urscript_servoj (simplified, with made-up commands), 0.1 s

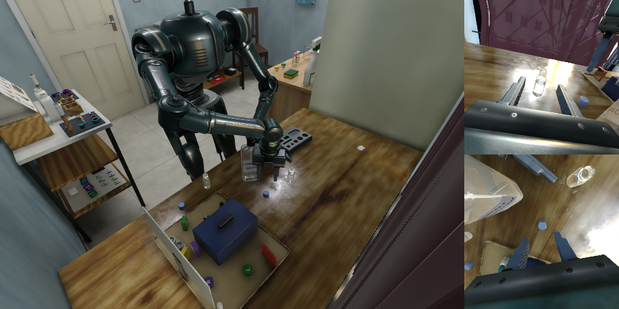R joints 76 27 -97 75 -99 74 -72, 523 -150 108, -1 -1 -100, 85 53 -1, 50. L joints 33 16 -88 78 -58 -59 -68, 508 -8 66, 96 -22 -14, -22 -97 1, 62. Torso joints 452. Base. Camera 854 -678 744, -53 55 -65, 75 66 -5
right: servoj([1.3216, 0.4774, -1.7010, 1.3134, -1.7339, 1.2955, -1.2561])
right: rq_move(139)
left: servoj([0.5696, 0.2779, -1.5374, 1.3653, -1.0072, -1.0261, -1.1929])
left: rq_move(111)
set_torso([0.452])
set_base([0.000, 0.000, 0.0000])

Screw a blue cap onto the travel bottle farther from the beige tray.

right: servoj([1.2451, 0.4417, -1.7228, 1.2311, -1.7764, 1.2074, -1.2795])
left: servoj([0.5579, 0.2599, -1.5444, 1.3097, -1.0364, -1.0150, -1.1485])
